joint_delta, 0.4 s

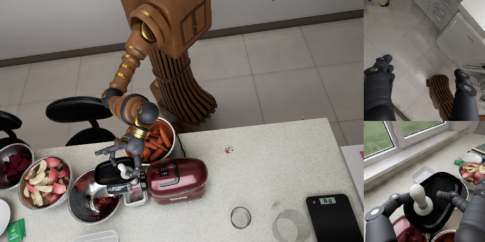R joints 32 70 95 9 -106 150, 470 -778 326, 8 -86 -50, -100 -9 0, 46, tips 0 -33 129, 23 103 129, 0 31 130, -23 102 130. L joints 31 103 132 -74 83 -51, 418 372 324, 43 -6 -90, -4 -100 5, 126, tips 0 76 145, 23 -74 147, 0 -74 147, -23 -74 147. Torso joints 737. Camera 915 -784 1200, -40 29 -87, 74 66 -12

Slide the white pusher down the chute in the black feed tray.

R521489496485494480501t500500500i500499501m500500500r500501499
